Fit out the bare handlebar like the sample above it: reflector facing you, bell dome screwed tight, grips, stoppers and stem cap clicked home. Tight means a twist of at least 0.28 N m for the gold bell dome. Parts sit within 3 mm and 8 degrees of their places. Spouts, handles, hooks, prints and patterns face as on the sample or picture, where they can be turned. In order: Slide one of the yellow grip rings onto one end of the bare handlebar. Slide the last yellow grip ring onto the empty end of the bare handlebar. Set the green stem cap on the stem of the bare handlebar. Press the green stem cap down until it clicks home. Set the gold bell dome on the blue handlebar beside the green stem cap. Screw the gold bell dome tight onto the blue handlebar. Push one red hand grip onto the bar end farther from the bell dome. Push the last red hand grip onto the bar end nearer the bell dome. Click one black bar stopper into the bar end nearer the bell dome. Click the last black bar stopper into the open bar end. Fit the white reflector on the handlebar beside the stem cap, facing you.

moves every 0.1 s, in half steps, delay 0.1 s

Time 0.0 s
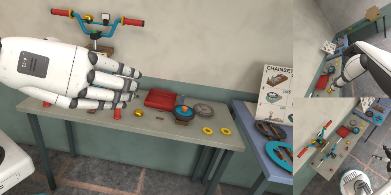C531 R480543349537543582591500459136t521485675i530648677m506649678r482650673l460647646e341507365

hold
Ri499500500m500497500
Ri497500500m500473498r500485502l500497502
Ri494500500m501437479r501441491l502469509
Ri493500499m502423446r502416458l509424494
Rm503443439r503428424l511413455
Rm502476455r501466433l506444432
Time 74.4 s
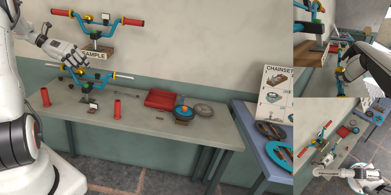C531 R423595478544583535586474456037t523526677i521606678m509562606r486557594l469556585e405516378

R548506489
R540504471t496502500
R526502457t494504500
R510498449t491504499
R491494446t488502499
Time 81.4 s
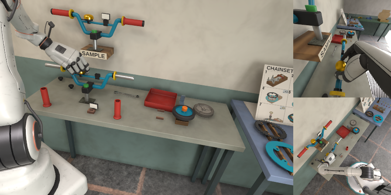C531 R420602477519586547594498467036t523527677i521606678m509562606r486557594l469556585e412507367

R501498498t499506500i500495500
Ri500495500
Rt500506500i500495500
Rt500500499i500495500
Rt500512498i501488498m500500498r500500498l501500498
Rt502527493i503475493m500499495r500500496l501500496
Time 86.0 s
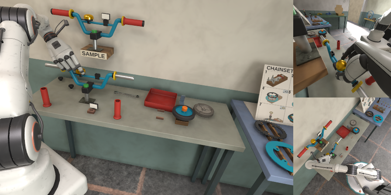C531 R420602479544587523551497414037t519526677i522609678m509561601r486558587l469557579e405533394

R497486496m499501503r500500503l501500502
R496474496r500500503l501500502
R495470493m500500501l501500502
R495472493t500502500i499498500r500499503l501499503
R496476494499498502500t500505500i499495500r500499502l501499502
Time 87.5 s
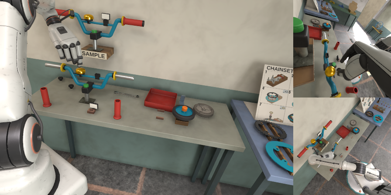C531 R420588467509599511571502429017t522539676i522593677m509561604r486557592l470556584e414517382

R523490473487482529500
R524492474488482532500
R526494475490482533500
R525496477492482529500
R524498479494480530500
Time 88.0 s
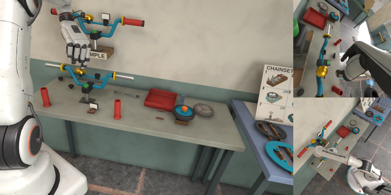C531 R424587460478598499579517442025t521534676i521599678m509562605r486557594l470556585e422510375

R526498480495480531500
R528500480497480532500
R530500481500480531500
R527502482501480530500
R527504482503480530500
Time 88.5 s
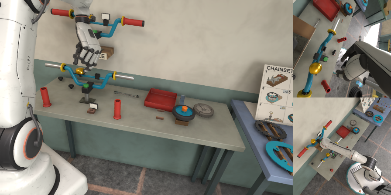C531 R430587455452587489581540456025t521534676i521599678m509562605r486557594l470556585e430506370

R529506483504480531500
R530508481507480530500
R527508482510482530500
R528508480510482530500
R528508480512482529500
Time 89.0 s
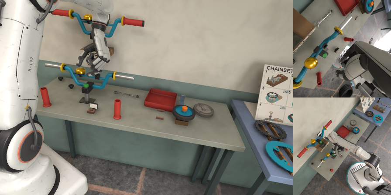C531 R437588450429568481570567476025t521534677i521599678m509562605r486557594l470556585e438504366

R527510482515482528500
R528512480518482527500
R530512481519484525500
R528512480520484526500
R528512480524486523500
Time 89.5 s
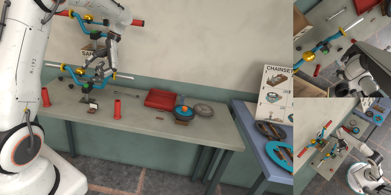C531 R443591446417550476552585499025t521534676i521599678m509562605r486557594l470556585e445504363

R530512481527488523500
R530510481528488521500
R528512480529488519500
R528512480532490516500
R530514481533492514500
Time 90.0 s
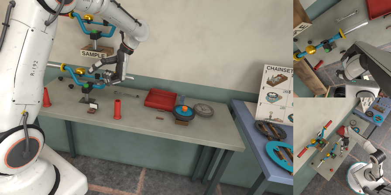C531 R450594442411540477534591525025t521534676i521599678m509562605r486557594l470556585e449503360

R531514480534494513500
R530514481535496511500
R531512482537496507500
R531514482538498504500
R531514482538500501500
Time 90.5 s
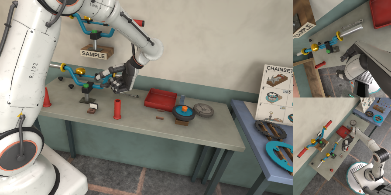C531 R459599438408537485521578559025t521534676i521599678m509562605r486557594l470556585e455503354

R532514480537500498500
R532514480536502496500
R531514482535504493500
R531516482537506489500
R534518481536506487500
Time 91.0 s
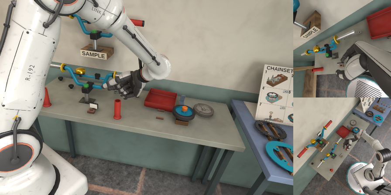C531 R468603435409542498524555580025t521534676i521599678m509562605r486557594l470556585e457502350

R534518481532508485500
R534518481531510482500
R532518480531510480500
R532520480527510478500
R532522480523512476500
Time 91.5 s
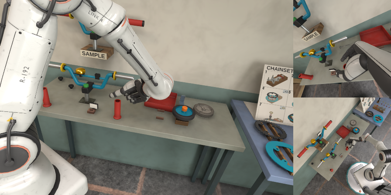C531 R478609432418554520537523590025t521534676i521599678m509562605r486557594l470556585e458501344

R530520481522512475500
R526518484516510477500
R521516486511508483500
R511510492505506489500
hold
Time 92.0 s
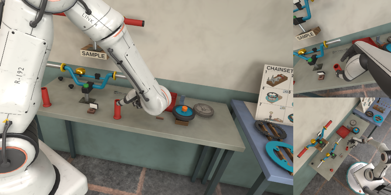C531 R486615429432564536548500588025t521534676i521599678m509562605r486557594l470556585e458500340

R498498499
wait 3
R498498499
R496498500
hold
hold
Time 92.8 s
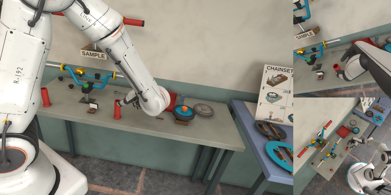C531 R486615429433564537548500588025t521534677i521599678m509562605r486557594l470556585e457499340

hold
R494514504
R487530507
R485536508
R483536507
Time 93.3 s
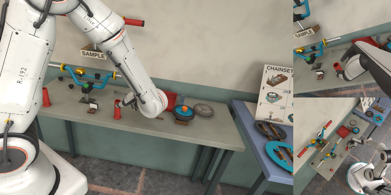C531 R484620430433564537548500588025t521534676i521599678m509562605r486557594l470556585e460501342

R483536507
R485536508t500503500i500497500
R485536508t500506500i500495500
R486530506i500495500
R490518502t500505500i500495500
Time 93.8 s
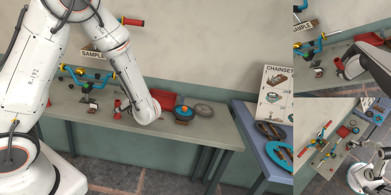C531 R480630432433564536548500588018t522539677i522595678m509561605r486557594l470556585e465504348

Rt500504500i500495500
Ri500495500
Rt500504500i500494500
Rt500504499i500495498r500500499
Rt501513496i502486495m500500496r500500496l500500497
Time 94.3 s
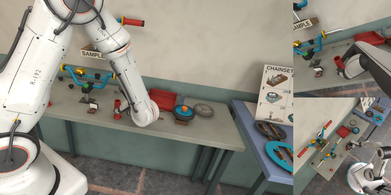C531 R479631432433564537548500588013t522541677i522591679m509561605r486557594l470556585e466505348

Rt502522493i503478492l501500496
Rt502525492i503477492m500500495r500500496l501501496
R500496500m500500495r500500496l501501496
R500484500501502503500i504478493r500500496
R502472501500504509500m500500496r500501496l501501497
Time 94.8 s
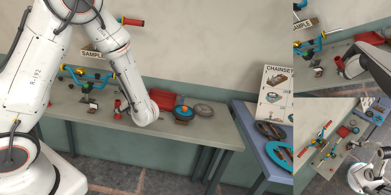C531 R479630433433564537548500588011t521543676i522589677m509562599r486557588l470557579e465505348

R508472502497508519500m500500496r500501496l500501497
R515480505497512528500
R520484510498516530500t503523493i503477492m500500496r500501496l500501497
R522484514497518532500m500500496r500501496l500501497
R526482515496518534500
